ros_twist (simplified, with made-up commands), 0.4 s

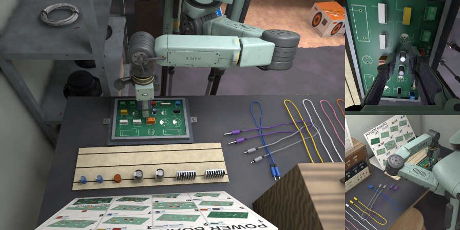R 572 -127 45, 0 1 -100, -95 -32 0, 25. Base. Camera 1051 11 694, -59 -5 -81, -18 98 6

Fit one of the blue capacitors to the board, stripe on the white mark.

twist: {linear: {x: 0.061, y: -0.016, z: 0.068}, angular: {x: -0.01, y: 0.00, z: -0.02}}
gripper: {position: 0.025}
cmd_vel: {linear: {x: 0.000, y: 0.000}, angular: {z: 0.000}}
